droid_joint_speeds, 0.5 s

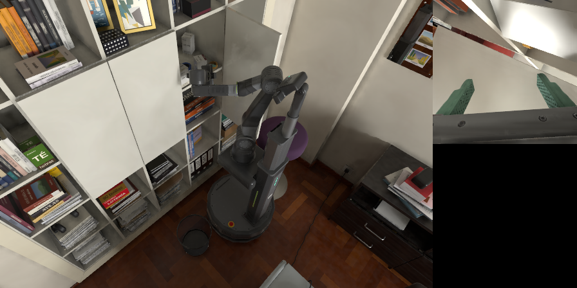R joints -40 -3 101 -53 103 -2, 362 -24 1283, 27 -79 -55, 50 -37 78, 94. Torso joints 447. Camera -512 827 2237, 43 -43 -79, -69 -72 2

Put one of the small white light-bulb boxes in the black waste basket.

[0.25, -0.04, -0.52, 0.59, -0.16, 0.80, 0.15, 0.000]
